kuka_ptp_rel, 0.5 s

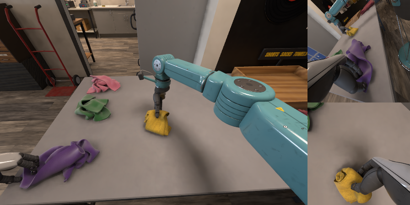R joints 97 -3 -89 38 94 -94 46, 548 -17 868, -74 6 -67, 67 -5 -74, 13, tips 15 31 125, 21 60 126, 4 59 126. L joints 94 114 -103 122 115 -47 -59, 316 422 837, 0 -1 -100, -64 77 -1, 23, tips 15 -28 125, 21 -66 126, 4 -65 125. Torso joints 220. Base. Head 0 43. Camera 188 0 1279, 73 0 -68, 0 -100 0

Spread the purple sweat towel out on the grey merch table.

R: GRIP(0.0)
L: GRIP(4.6)
L: SET_thumb({thumb_x 0.0, thumb_y -7.1, thumb_z 0.1})
L: SET_index({index_x 0.0, index_y 8.7, index_z 0.3})
L: SET_middle({middle_x 0.0, middle_y 7.6, middle_z 1.0})
